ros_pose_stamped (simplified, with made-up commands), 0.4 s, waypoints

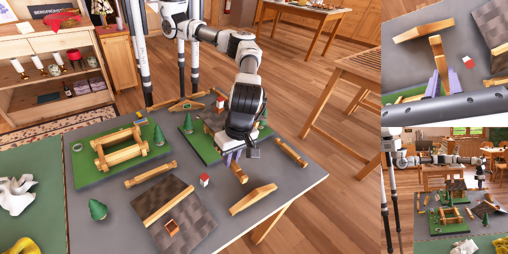R 879 -32 918, 1 0 -100, 9 -100 0, 17. Base. Camera 1160 -268 1372, -69 26 -67, 35 94 0
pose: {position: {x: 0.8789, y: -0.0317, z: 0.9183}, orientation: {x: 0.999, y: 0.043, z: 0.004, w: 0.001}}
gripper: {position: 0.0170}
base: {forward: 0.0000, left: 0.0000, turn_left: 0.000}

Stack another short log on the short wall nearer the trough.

pose: {position: {x: 0.8110, y: -0.1578, z: 0.9384}, orientation: {x: 0.998, y: 0.058, z: 0.001, w: 0.002}}
gripper: {position: 0.0000}
